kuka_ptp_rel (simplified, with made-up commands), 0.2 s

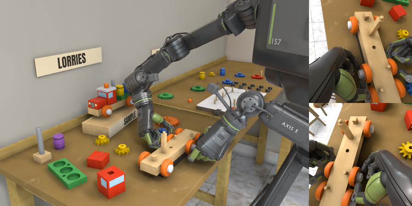R joints 44 50 -66 90 99 -61 13, 388 -155 826, -64 41 -65, 76 49 -43, 17, tips 17 24 106, 17 69 108, 6 44 68, -10 41 60, -22 41 54. L joints 6 10 -52 117 -1 -77 108, 343 -78 825, 3 -75 -66, -77 -43 46, 16, tips 18 -24 106, 18 -66 108, 6 -44 68, -10 -41 60, -21 -40 54. Torso joints 456. Base. Camera 777 563 1244, -40 -85 -34, -90 43 1

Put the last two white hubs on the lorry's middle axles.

R: PTP_REL {A1 -0.11, A2 0.18, A3 0.15, A4 -0.32, A5 0.28, A6 -0.15, A7 -0.57}
R: GRIP(16.5)
R: SET_index({index_x 0.1, index_y 0.6, index_z -1.2})
R: SET_middle({middle_x 0.0, middle_y -0.6, middle_z 3.5})
R: SET_ring({ring_x 0.0, ring_y -0.2, ring_z 2.0})
R: SET_little({little_x 0.4, little_y -1.0, little_z 3.0})
L: PTP_REL {A1 -0.46, A2 0.42, A3 -0.02, A4 0.51, A5 -0.14, A6 0.10, A7 0.05}
L: GRIP(18.2)
L: SET_index({index_x -0.2, index_y -0.9, index_z 0.0})
